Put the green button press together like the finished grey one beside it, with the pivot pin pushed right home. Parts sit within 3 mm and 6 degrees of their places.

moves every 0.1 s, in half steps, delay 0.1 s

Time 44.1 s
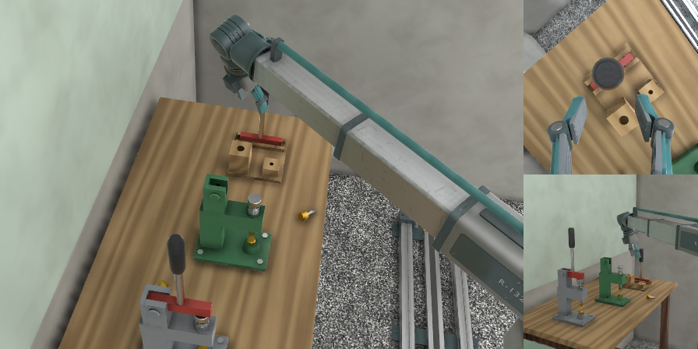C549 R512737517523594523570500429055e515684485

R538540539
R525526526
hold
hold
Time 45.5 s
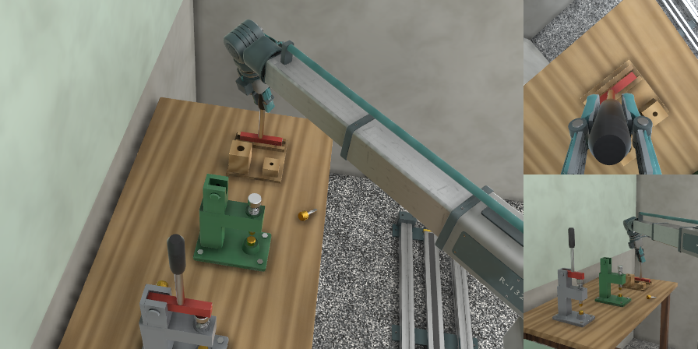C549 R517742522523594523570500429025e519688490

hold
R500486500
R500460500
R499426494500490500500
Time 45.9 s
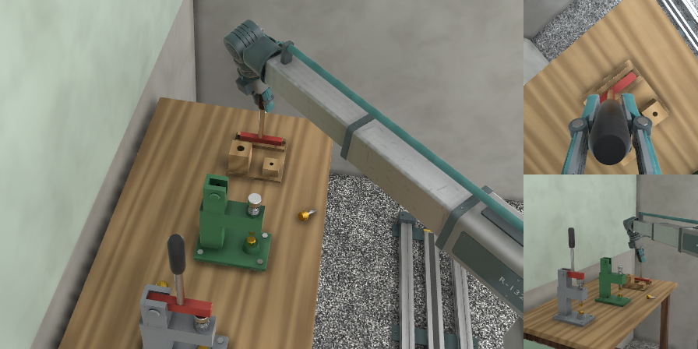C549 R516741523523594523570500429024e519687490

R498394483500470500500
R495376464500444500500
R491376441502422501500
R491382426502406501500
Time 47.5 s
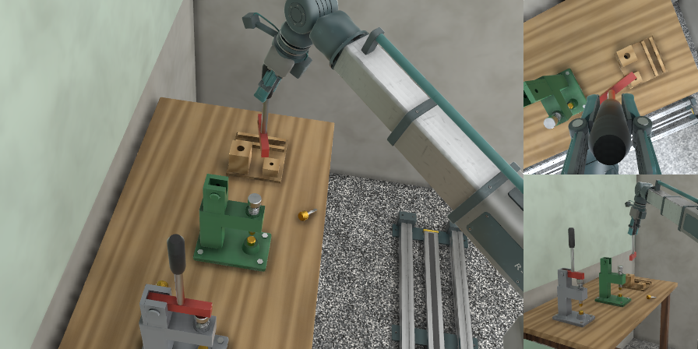C549 R515694476470595513540500592024e548647450

R511468388500390500500
R513476382500390500500
R514480378500390500500
R512490374500394500500
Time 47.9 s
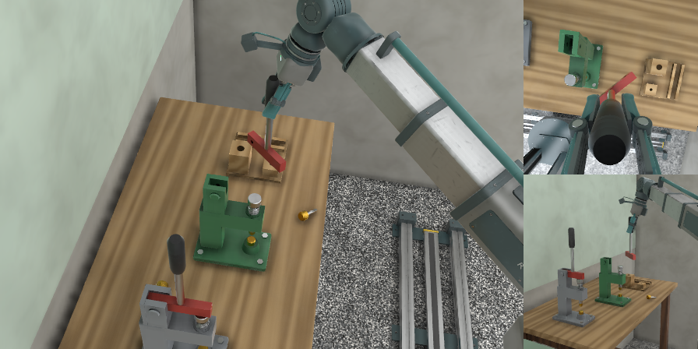C549 R517690458468595495483500599024e551644443

R506502372500398500500
R494514388500412500500
R479522417499430502500
R473522450499452502500
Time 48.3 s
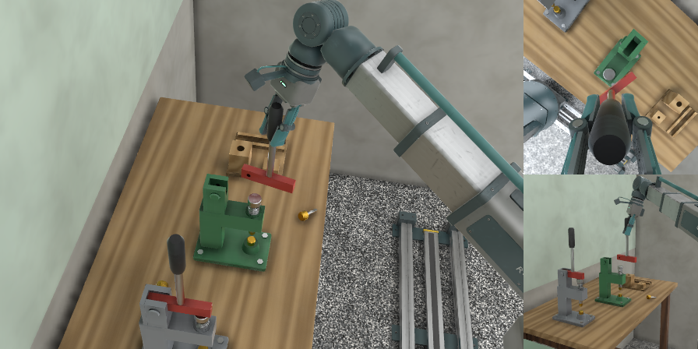C549 R517691440474595480438500578024e548645435

hold
R487504490500488500500
hold
hold
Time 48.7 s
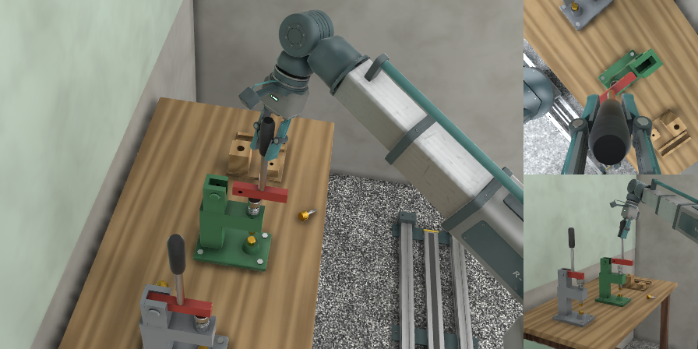C549 R514694437477594477429500571024e545647434

hold
R496500502
R489504504
R484506505
R482504504
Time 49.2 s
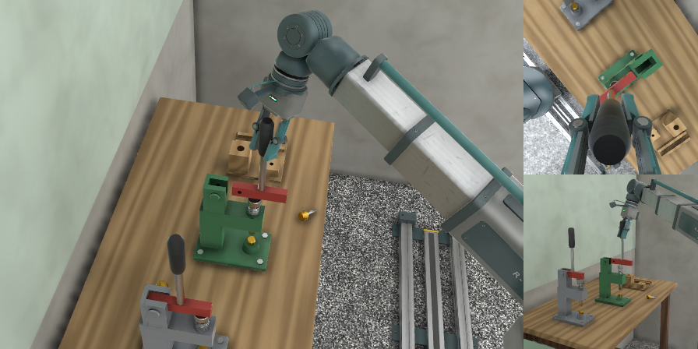C549 R513694438477594477429500571024e543648434

R483500502
R484498501
R489496502
hold
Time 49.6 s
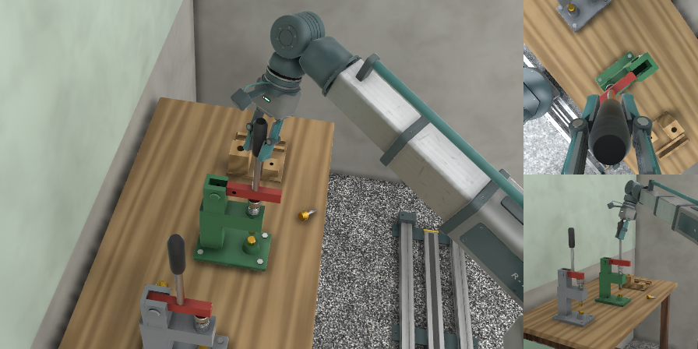C549 R510695438477595477429500571024e541648435

hold
R500496500
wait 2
R486498502
R475500504
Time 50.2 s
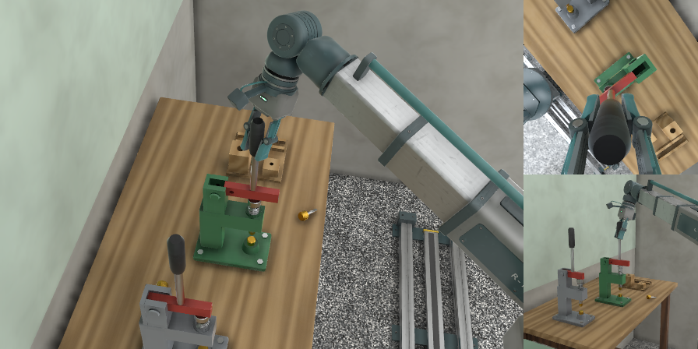C549 R510695438477595477429500571024e540648435

R464500505
R461500506
R466500505
R474500505
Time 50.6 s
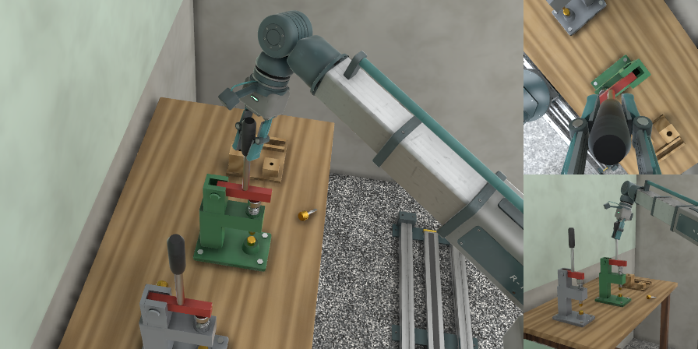C549 R504695439477595477429500571024e535648436

R485500504
hold
R497498500
hold
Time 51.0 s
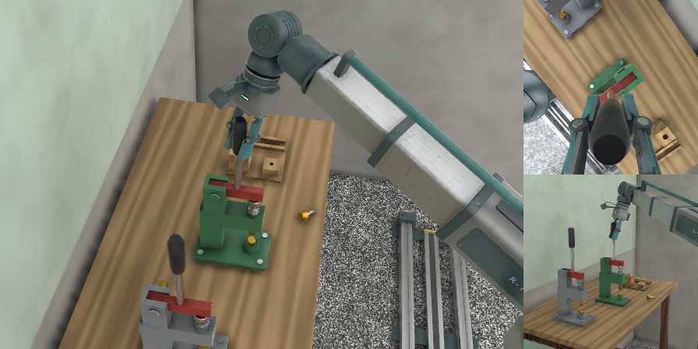C549 R502696439477595477429500571024e533649437

hold
R498502499500500500525
hold
hold
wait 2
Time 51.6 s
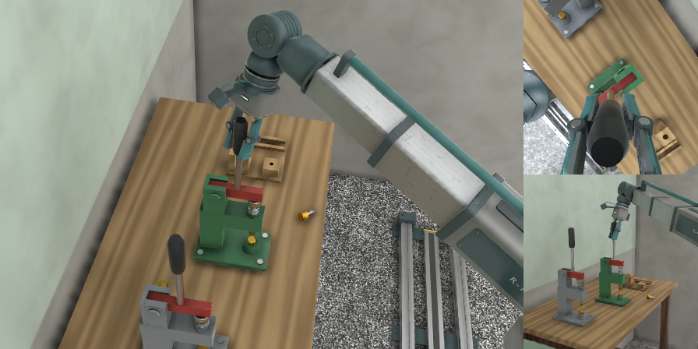C549 R502696439477595477429500571036e533649436

hold
hold
hold
R508490509
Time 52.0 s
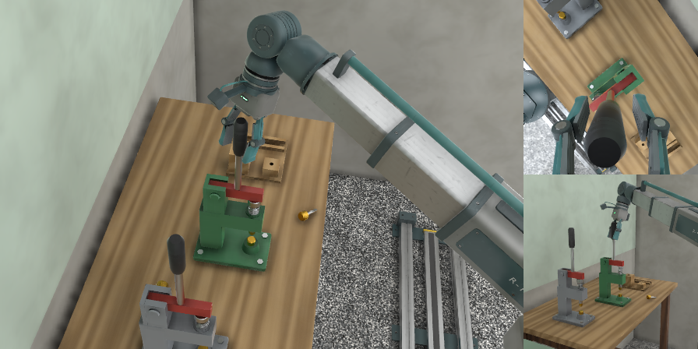C549 R502696439477595477429500571050e533649436

R523472522
R543468540501500498500
R560480553504502495500
R571518555509504492500
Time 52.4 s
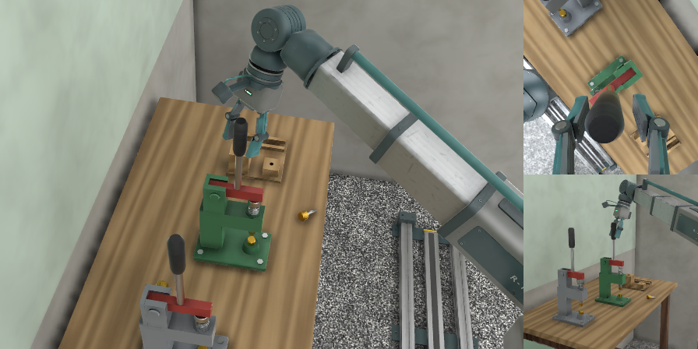C549 R505693443477595477429500571050e537645440

R575562553512506487500
R575600546515508484500
R573624539517510480500
R566636535518510479500
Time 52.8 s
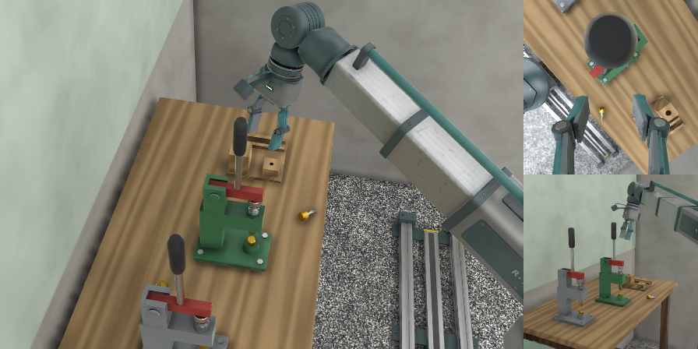C549 R516702451483597484432500573050e544655443

R561642528521512478500
R558646526521512476500
R555648523521512476500
R552648521521510476500
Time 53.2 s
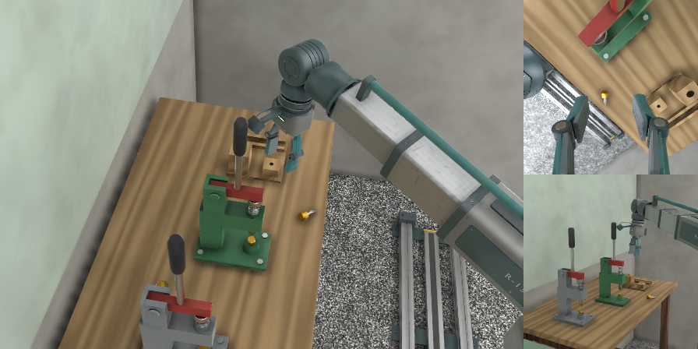C549 R526724456494600494436500577050e547673441

R550648520521510476500
R547648518518510476500
R544646518516510479500
R538634516513508482500
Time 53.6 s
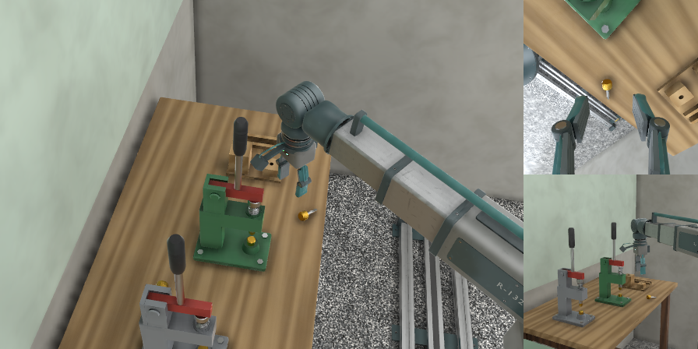C549 R534747459506600504441500581050e547692438

R529612514510506487500
R518580509507504490500
R511546506
R504522501
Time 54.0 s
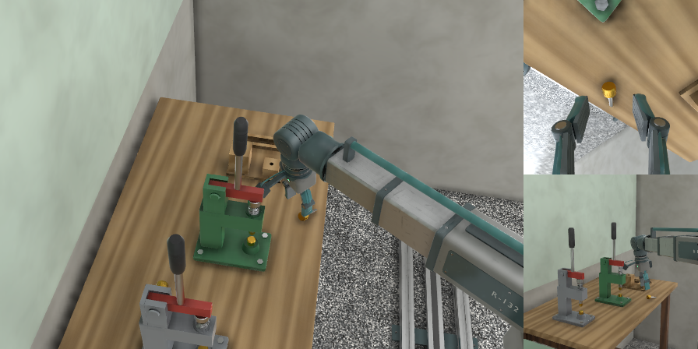C549 R538764461514599509444500583050e548706438

hold
hold
hold
hold
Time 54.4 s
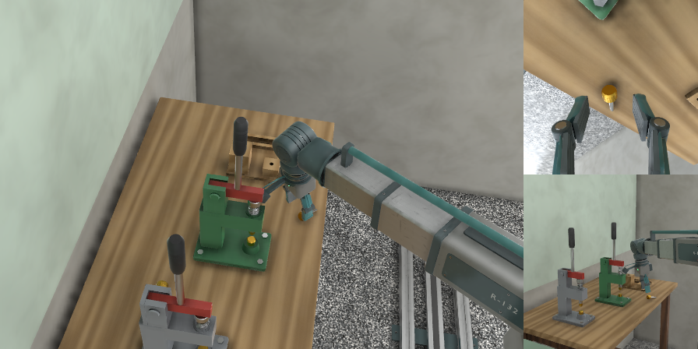C549 R538765461514598510444500583050e548706438

R504524501500494500500
R509548502500488500500
R510564503500488500500
R510562503
R508544503
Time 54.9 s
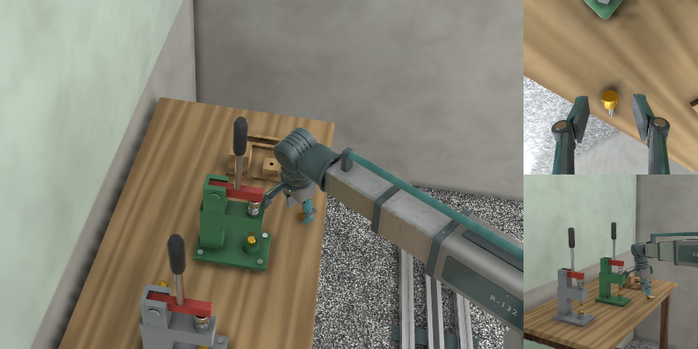C549 R540772461514598510440500580050e549713438

R504524501500498500500
hold
hold
hold
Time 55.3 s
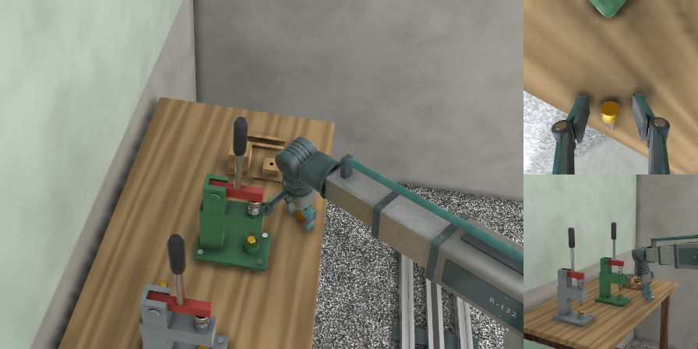C549 R540776461514598510439500579050e549716438

R500500500500500500460
R500500500500500500460
R500500500500500500460
R500500500500500500460
R500500500500500500468
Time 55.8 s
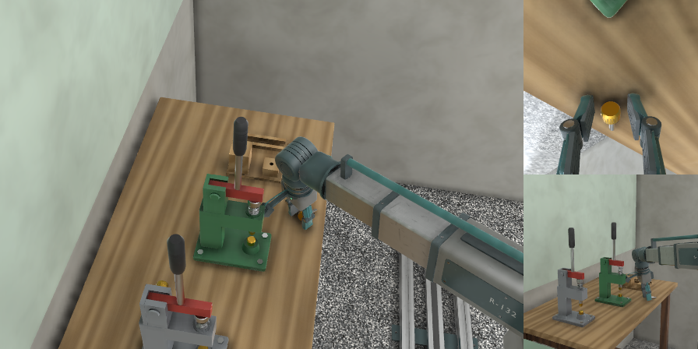C549 R540776461514598510439500579025e549716438

hold
hold
hold
R500496500
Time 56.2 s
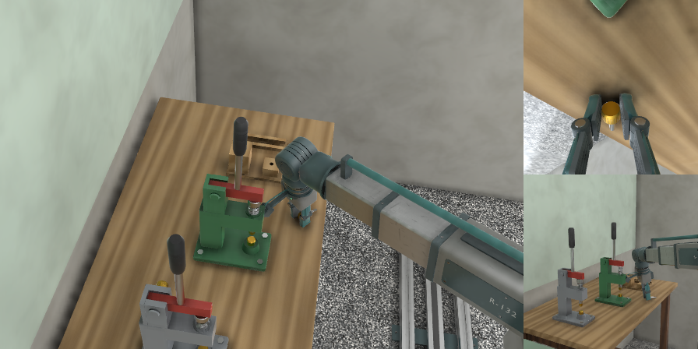C549 R540776461514598511439500579020e549716438

R500474500498504499500
R496448499497512498500
R485424496490538490500
R472410491482564484500
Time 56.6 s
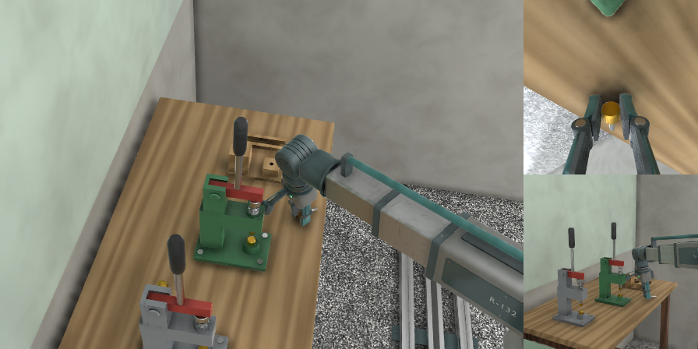C549 R540772461515598509441501581020e548711439

R457410490474584481500
R447416490467594480500
R443424493464598485500
R441432496461600488500
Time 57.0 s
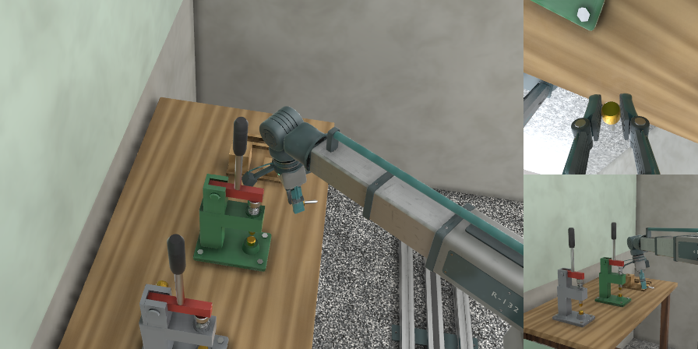C549 R534759460523597488481517597020e537701451

R438438499459600494500
R438442503458600499500
R437444508459600504500
R434444511462602511500
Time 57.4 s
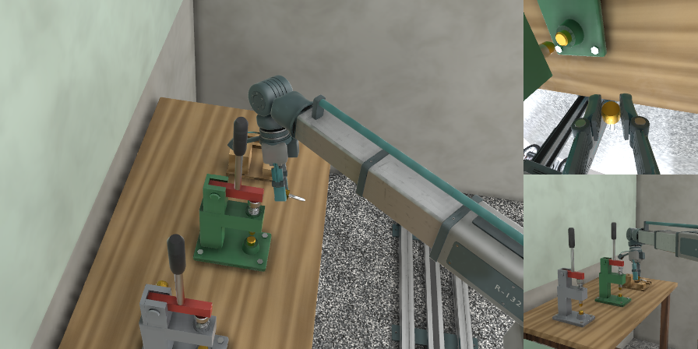C549 R524749460511590458532536587020e535696466

R432446514464602518500
R431446516466602522500
R427446521470602527500
R424444521473600532500
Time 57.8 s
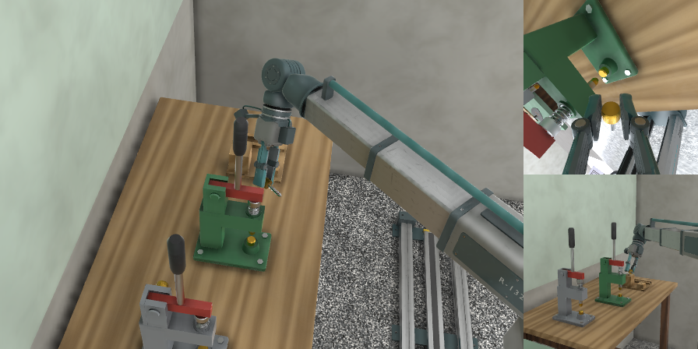C549 R514741462477580445566554552020e543694473

R420442523478600536500
R418442519484596538500
R428450503490584533500
R444462488495566526500
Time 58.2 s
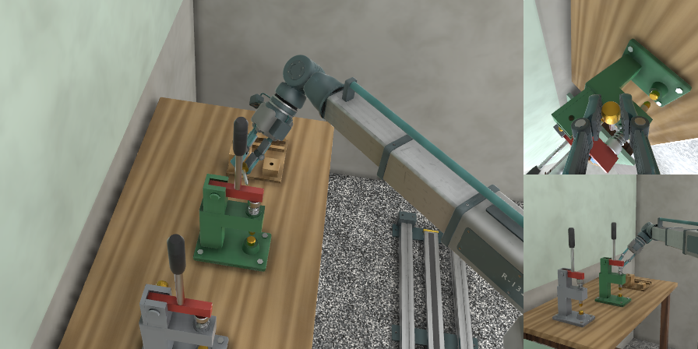C549 R502732465438567459571570508020e552693466

R465478484497544518500
hold
R494496495
hold
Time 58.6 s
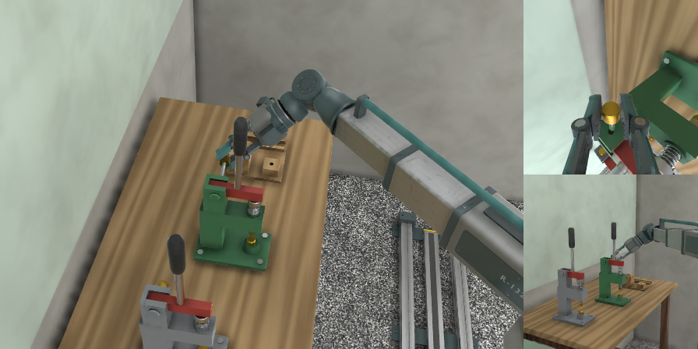C549 R496729463424560474564576490020e554694458

hold
hold
R500502493
R499502484
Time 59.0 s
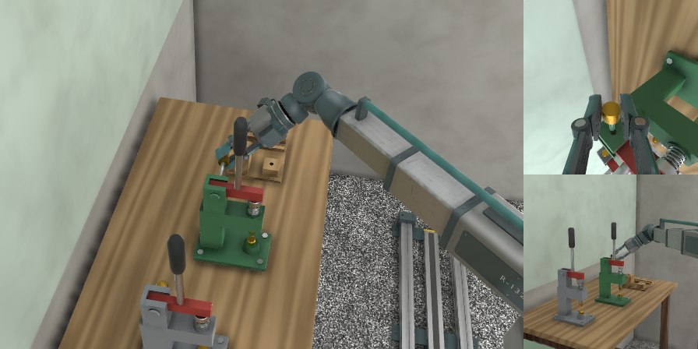C549 R496728463424560474563577490020e554694457

R498502479
R498500479
R498500486
R499500492
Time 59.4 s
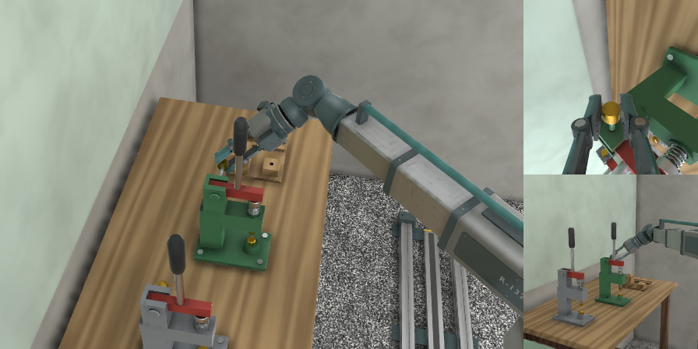C549 R496729459424560474564577490020e554694454

hold
hold
hold
R498500489
R497500478
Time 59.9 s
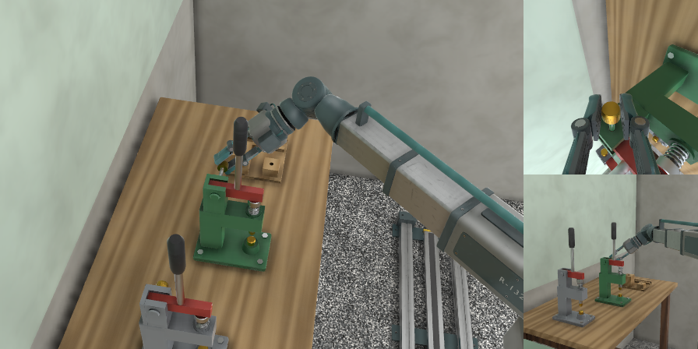C549 R495729459424560474563577490020e554694454

R495500466
R492500457500498500500
R493500450
R491500451
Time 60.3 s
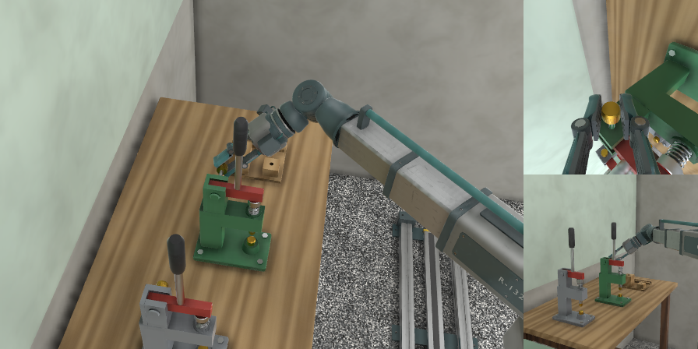C549 R495728456424560475563577490020e554694450

R493500452
R492500457
R494500465
R496502475
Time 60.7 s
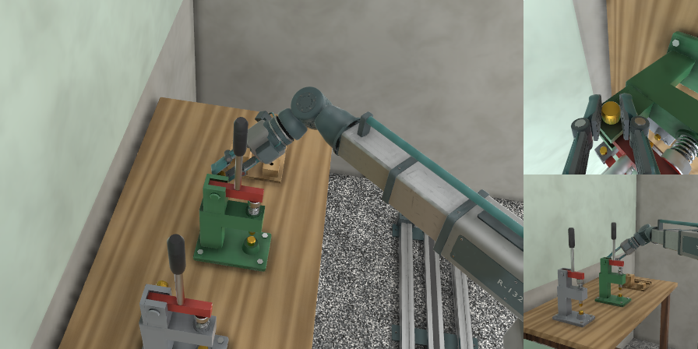C549 R494728451424560476563577490020e554694445

R498502486
R499502494
R500500497
R500500500
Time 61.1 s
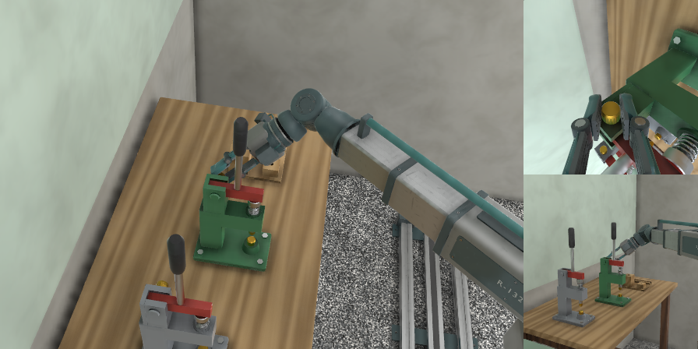C549 R494728451424560475563577490020e554694446

hold
hold
R500500500500500500523
hold
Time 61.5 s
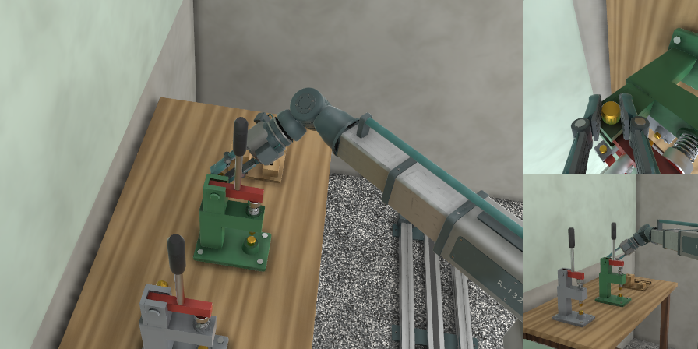C549 R494728451424560475563577490020e553694446

hold
hold
R500502500
hold
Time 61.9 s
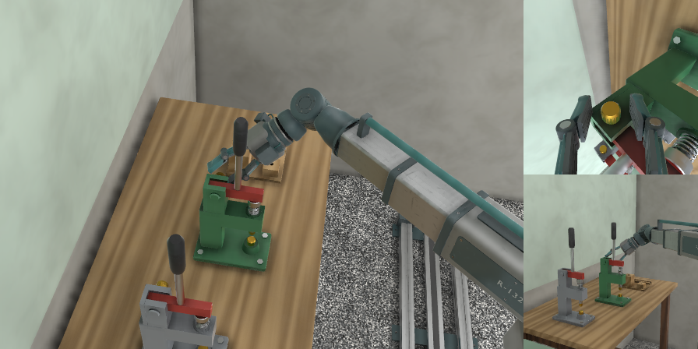C549 R494729451424560475563577490043e553694446

R502498501
R518488513
R534474528
R551464548
R561458563
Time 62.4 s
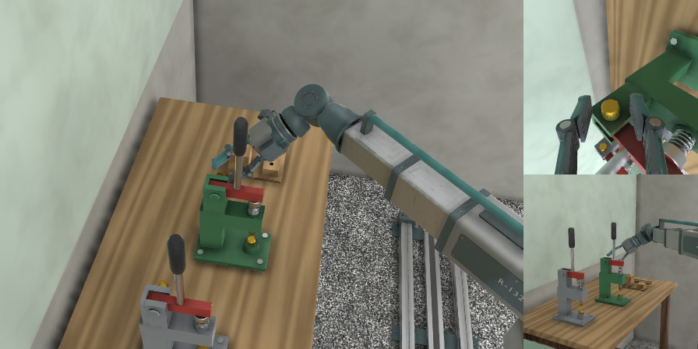C549 R498726454424560475563577490043e557691449

R557460565
R550466557
R532478537
R517488520
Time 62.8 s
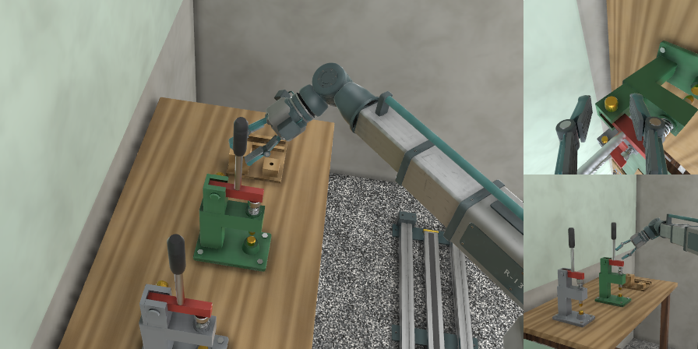C549 R506720463424560475563577490043e563687457

hold
hold
hold
hold
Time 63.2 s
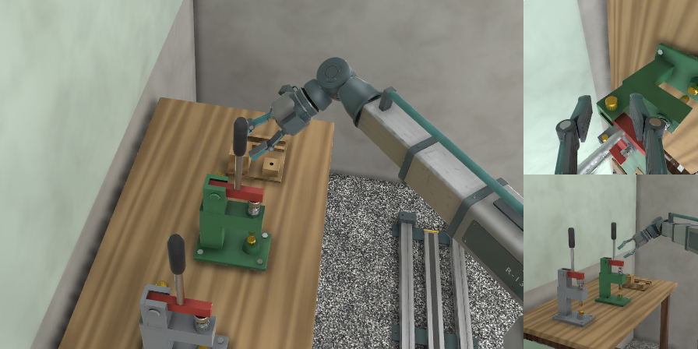C549 R507720464424560475563577490043e564686458

hold
hold
hold
hold
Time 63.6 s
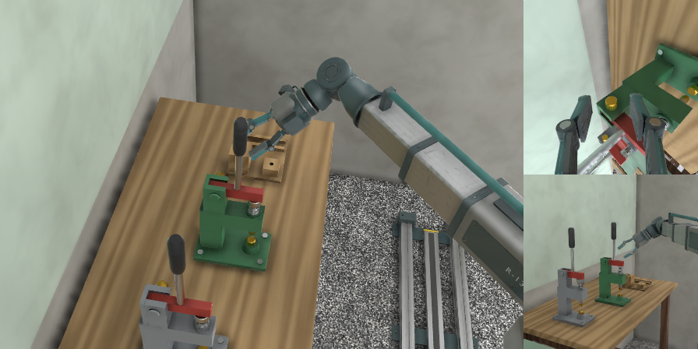C549 R507720464424560475563577490043e564686458

hold
hold
hold
hold
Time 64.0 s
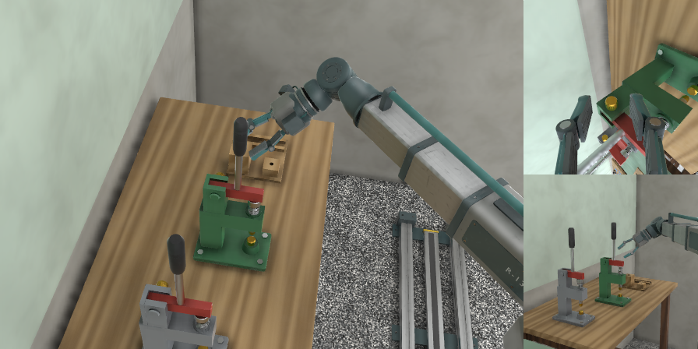C549 R507720464424560475563577490043e564686458

done
